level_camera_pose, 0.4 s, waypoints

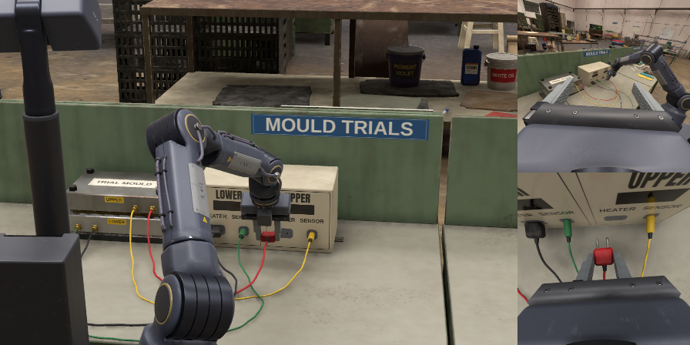R 11 840 1869, 5 91 40, 99 0 -12, 35. L -622 500 1587, 86 7 51, 51 -4 -86, 110. Base. Camera 921, 0 34 94, 100 1 0
R503710717505591540599500488035 L345625647586507551551496414110 B500500500

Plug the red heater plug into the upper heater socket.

R510715723506591540599500484000
